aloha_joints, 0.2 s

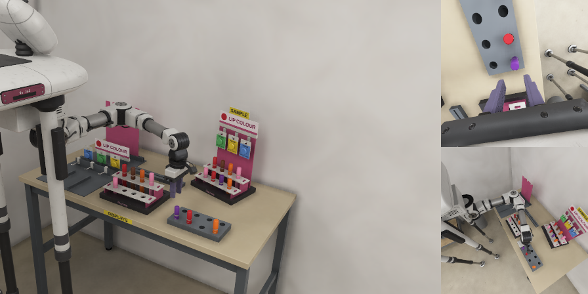R joints -1 90 92 111 90 89 -20, 511 -375 135, 0 1 -100, -100 0 0, 35. Torso joints 675. Base. Camera -721 -1113 948, 84 38 -39, 44 -89 8
[-0.023, 1.572, 1.605, 1.942, 1.576, 1.549, -0.348, 0.31, 0.675, 0.000, 0.000, 0.000]

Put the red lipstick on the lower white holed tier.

[0.122, 1.556, 1.624, 1.784, 1.596, 1.526, -0.336, 0.31, 0.675, 0.000, 0.000, 0.000]
